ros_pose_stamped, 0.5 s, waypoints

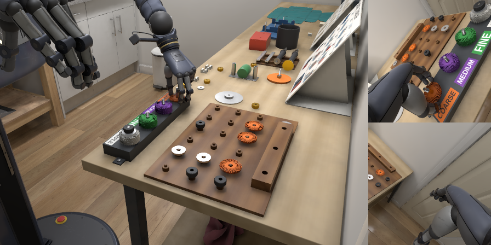R 440 -277 331, 0 0 -100, 100 0 0, 96, tips 15 -12 123, 21 106 124, 4 106 125, -13 107 122, -28 104 102. L 442 247 46, -1 0 -100, -78 62 0, 49, tips 15 -14 124, 24 -77 126, 6 -78 126, -10 -42 56, -22 -42 51. Base. Camera 703 -587 472, -24 83 -51, 96 27 -1
right_pose: {position: {x: 0.4397, y: -0.2775, z: 0.3313}, orientation: {x: -0.707, y: -0.707, z: 0.000, w: 0.000}}
right_gripper: {position: 0.0960}
right_thumb: {thumb_x: 0.0149, thumb_y: -0.0120, thumb_z: 0.1231}
right_index: {index_x: 0.0211, index_y: 0.1056, index_z: 0.1242}
right_middle: {middle_x: 0.0039, middle_y: 0.1063, middle_z: 0.1253}
right_ring: {ring_x: -0.0125, ring_y: 0.1067, ring_z: 0.1216}
right_little: {little_x: -0.0281, little_y: 0.1044, little_z: 0.1022}
left_pose: {position: {x: 0.4425, y: 0.2469, z: 0.0457}, orientation: {x: 0.435, y: -0.901, z: 0.000, w: 0.003}}
left_gripper: {position: 0.0489}
left_thumb: {thumb_x: 0.0151, thumb_y: -0.0136, thumb_z: 0.1245}
left_index: {index_x: 0.0244, index_y: -0.0769, index_z: 0.1257}
left_middle: {middle_x: 0.0064, middle_y: -0.0779, middle_z: 0.1255}
left_ring: {ring_x: -0.0105, ring_y: -0.0424, ring_z: 0.0560}
left_little: {little_x: -0.0219, little_y: -0.0418, little_z: 0.0512}
base: {forward: 0.0000, left: 0.0000, turn_left: 0.000}

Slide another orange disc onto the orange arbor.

right_pose: {position: {x: 0.4397, y: -0.2776, z: 0.3313}, orientation: {x: -0.707, y: -0.707, z: 0.000, w: 0.000}}
left_pose: {position: {x: 0.4447, y: 0.2460, z: 0.0770}, orientation: {x: 0.439, y: -0.899, z: 0.001, w: 0.003}}
left_gripper: {position: 0.0633}
left_thumb: {thumb_x: 0.0151, thumb_y: -0.0075, thumb_z: 0.1245}
left_index: {index_x: 0.0234, index_y: -0.0863, index_z: 0.1257}
left_middle: {middle_x: 0.0064, middle_y: -0.0859, middle_z: 0.1255}
left_ring: {ring_x: -0.0101, ring_y: -0.0399, ring_z: 0.0618}
left_little: {little_x: -0.0212, little_y: -0.0392, little_z: 0.0587}
